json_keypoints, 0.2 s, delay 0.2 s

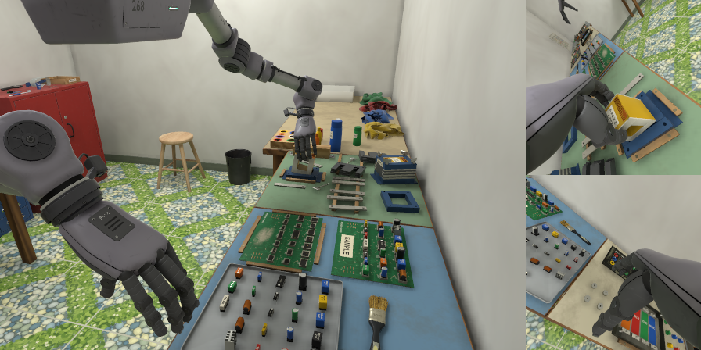R 219 -351 1000, 0 0 -100, 100 0 0, 96, tips 15 -12 123, 26 105 124, 5 106 125, -16 106 122, -40 102 103. L 283 572 868, 20 0 -98, 4 100 1, 50, tips 16 -14 124, 23 -79 125, 5 -79 125, -13 -77 121, -33 -73 110. Base. Camera 457 -641 1316, -25 88 -40, 97 26 -2
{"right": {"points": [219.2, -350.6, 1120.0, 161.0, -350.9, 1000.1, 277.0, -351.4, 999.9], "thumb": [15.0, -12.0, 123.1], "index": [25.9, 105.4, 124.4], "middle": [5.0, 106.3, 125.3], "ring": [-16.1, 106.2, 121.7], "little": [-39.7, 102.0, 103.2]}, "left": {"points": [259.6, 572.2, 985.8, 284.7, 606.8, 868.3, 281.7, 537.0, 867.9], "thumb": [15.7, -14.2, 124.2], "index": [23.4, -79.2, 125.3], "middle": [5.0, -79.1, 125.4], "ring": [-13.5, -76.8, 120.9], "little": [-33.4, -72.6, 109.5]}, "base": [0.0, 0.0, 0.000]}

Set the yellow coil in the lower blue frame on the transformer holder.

{"right": {"points": [219.2, -349.8, 1119.6, 161.0, -350.1, 999.7, 277.0, -350.6, 999.5]}, "left": {"points": [246.2, 574.0, 986.5, 283.2, 601.7, 872.4, 280.9, 546.8, 871.6], "thumb": [17.9, -40.6, 118.6], "index": [22.4, -62.9, 122.7], "middle": [5.0, -70.3, 123.2], "ring": [-13.7, -75.5, 120.9], "little": [-33.8, -72.4, 109.5]}, "base": [0.0, -0.1, 0.000]}
